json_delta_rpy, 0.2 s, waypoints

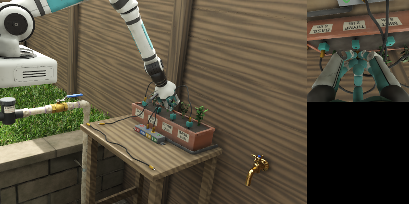R 772 -73 969, 59 0 -81, 69 51 51, 14, tips 0 -17 147, 14 -6 148, 6 3 135, 13 -17 93, -5 -6 135. Camera -270 -1042 1432, 65 69 -31, 75 -66 10

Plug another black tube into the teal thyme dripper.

{"arm": {"position": {"x": -0.1, "y": 0.0, "z": 0.1}, "grip": 0.11, "thumb": {"thumb_x": 0.0, "thumb_y": 0.8, "thumb_z": -1.4}, "index": {"index_x": 12.2, "index_y": 11.6, "index_z": -1.7}, "middle": {"middle_x": -12.3, "middle_y": -12.5, "middle_z": -15.7}, "ring": {"ring_x": -0.2, "ring_y": -0.5, "ring_z": 0.6}, "little": {"little_x": 15.0, "little_y": 8.8, "little_z": -15.0}}}
